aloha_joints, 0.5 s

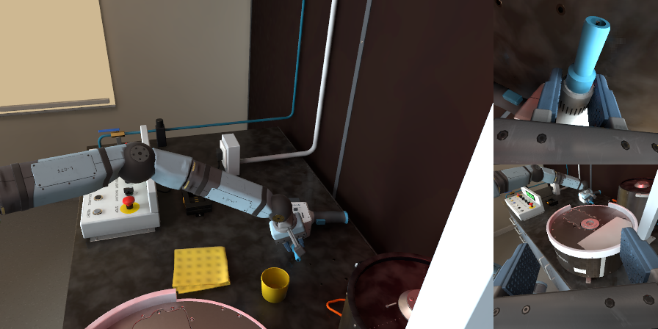R joints 55 19 -17 94 -68 80 -43, 608 -126 457, -13 99 -7, 99 14 9, 94. L joints 83 67 -119 41 -78 44 -79, 565 935 37, 22 34 -91, -78 -50 -38, 32. Torso joints 273. Camera 851 80 866, -40 75 -53, 87 49 3
[1.441, 1.177, -2.075, 0.713, -1.360, 0.770, -1.372, 0.34, 0.954, 0.326, -0.300, 1.649, -1.185, 1.399, -0.754, 1.00, 0.273]

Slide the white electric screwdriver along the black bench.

[1.524, 1.447, -2.044, 1.072, -1.457, 0.712, -1.638, 0.00, 0.951, 0.328, -0.297, 1.652, -1.183, 1.399, -0.755, 1.00, 0.273]
